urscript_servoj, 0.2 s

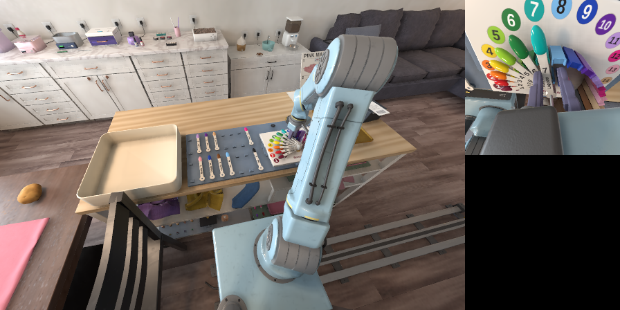R joints 26 28 -1 109 -13 50 -62, 486 -210 74, 0 0 -100, 38 -93 0, 22. Torso joints 427. Camera 14 169 608, 61 -13 -78, -20 -98 0
servoj([0.4503, 0.4958, -0.0095, 1.8956, -0.2239, 0.8781, -1.0819])
rq_move(178)
set_torso([0.427])

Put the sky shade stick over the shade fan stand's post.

servoj([0.4417, 0.4729, -0.0108, 1.8953, -0.2317, 0.9055, -1.0783])
